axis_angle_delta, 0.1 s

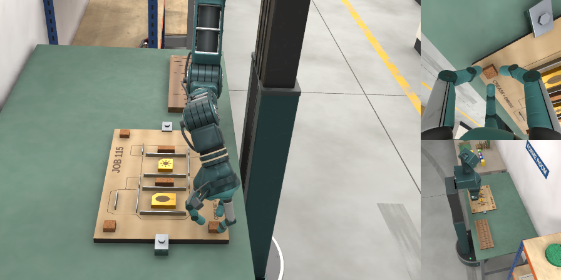R 74 477 49, -1 0 -100, 51 -86 -1, 39, tips 0 -28 152, 24 14 152, -24 14 152. Base. Camera 170 1274 853, -7 -80 -59, -100 5 6

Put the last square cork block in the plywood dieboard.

position: 0.2 -0.1 1.8; rotation: -0.25 -0.86 0.45 1.1; gripper: 5.2; thumb: 0.0 -0.9 0.0; index: 0.8 0.4 0.0; middle: -0.8 0.5 0.0
base: 0.0 0.0 0.0
